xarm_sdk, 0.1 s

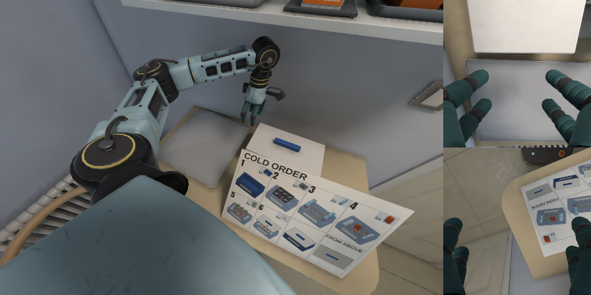R 353 -259 388, 0 0 -100, 0 100 0, 112, tips 19 -66 131, 19 66 131, -19 66 131, -19 -66 131. L 503 294 235, 1 0 -100, -96 -30 -1, 59, tips 19 38 131, 19 -38 131, -19 -38 131, -19 37 131. Base. Head 46 53. Camera 105 54 624, 42 43 -80, 72 -70 0
right.set_servo_cartesian([352.8, -259.0, 388.1, 179.9, -0.1, 180.0])
right.set_gripper_position(850)
right.move_thumb(18.6, -65.9, 131.2)
right.move_index(18.6, 65.7, 131.2)
right.move_middle(-18.6, 65.7, 131.2)
right.move_ring(-18.6, -65.7, 131.2)
left.set_servo_cartesian([503.5, 294.1, 234.6, -179.7, -0.3, -72.8])
left.set_gripper_position(449)
left.move_thumb(19.2, 37.5, 130.7)
left.move_index(18.6, -37.6, 130.8)
left.move_middle(-18.6, -37.6, 131.0)
left.move_ring(-18.6, 37.4, 131.2)
base.move(0.0, 0.0, 0.0)
head.move(45.9, 52.9)

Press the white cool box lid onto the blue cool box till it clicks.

right.set_servo_cartesian([352.7, -258.8, 388.1, 180.0, 0.0, 180.0])
left.set_servo_cartesian([494.8, 329.0, 233.9, -179.7, -0.3, -72.8])
left.set_gripper_position(455)
left.move_thumb(19.1, 37.7, 130.7)
left.move_index(18.6, -38.0, 130.8)
left.move_middle(-18.6, -38.0, 131.0)
left.move_ring(-18.6, 37.7, 131.3)
base.move(-0.2, 0.0, 0.0)
head.move(45.8, 52.9)
